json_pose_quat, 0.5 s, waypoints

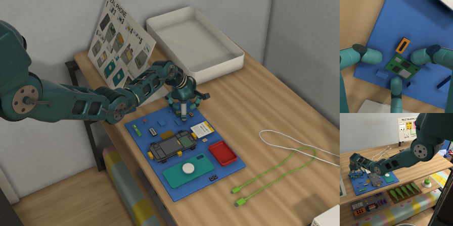R 641 -88 8, 0 0 -100, -85 53 0, 46, tips 0 -32 137, 27 16 136, -27 16 136. Base. Camera -262 -603 1041, 60 38 -70, 49 -87 -5
{"arm": {"position": [0.641, -0.088, 0.008], "rotation": [0.001, -0.485, 0.875, -0.001], "gripper": 0.046, "thumb": [0.000, -0.032, 0.137], "index": [0.027, 0.016, 0.136], "middle": [-0.027, 0.016, 0.136]}, "base": [0.000, 0.000, 0.000]}

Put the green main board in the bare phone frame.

{"arm": {"position": [0.641, -0.086, 0.006], "thumb": [0.000, -0.030, 0.137], "index": [0.025, 0.015, 0.136], "middle": [-0.025, 0.015, 0.136]}}
